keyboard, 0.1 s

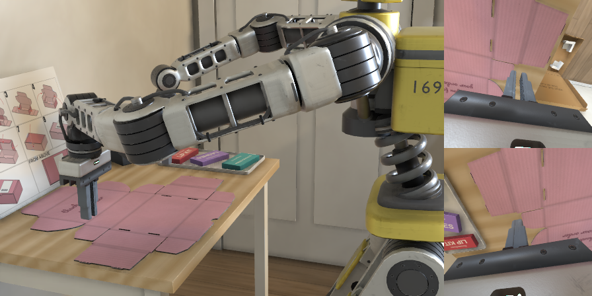R -154 437 1368, -4 100 1, -35 0 -94, 0. L -278 437 1039, -4 100 1, -35 0 -94, 10. Base. Camera 510, -1 29 96, 100 3 0

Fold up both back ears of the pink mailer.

R> a5 f16 w5 l1 L> a7 f15 x6
